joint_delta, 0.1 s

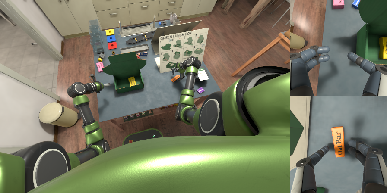R joints 30 13 90 33 -79 126, 546 -419 38, 0 1 -100, -91 -42 0, 48, tips 0 -33 146, 12 32 146, -12 33 146. L joints 8 -1 115 43 -89 79, 556 200 121, 53 0 -85, -1 -100 -1, 40, tips 0 29 130, 12 -28 131, -12 -28 131. Torso joints 578. Base. Camera 91 -16 821, 39 -10 -91, -26 -97 0

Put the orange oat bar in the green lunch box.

R501498468504529480499t500500500i500500500m500500500 L500500500500500500499t500500499i500500500m500500500 B500500500
